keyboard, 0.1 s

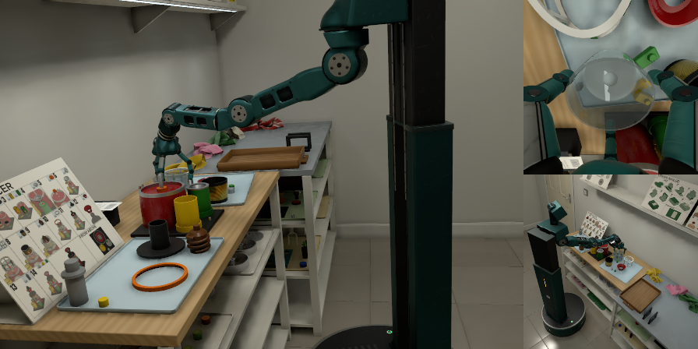R -361 453 1710, 0 100 0, 75 0 -66, 117, tips 0 -67 153, 58 34 152, -57 33 152. Base. Camera 1320, -2 26 96, 100 9 0

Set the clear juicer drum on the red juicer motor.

> d1 r18 s10 x15
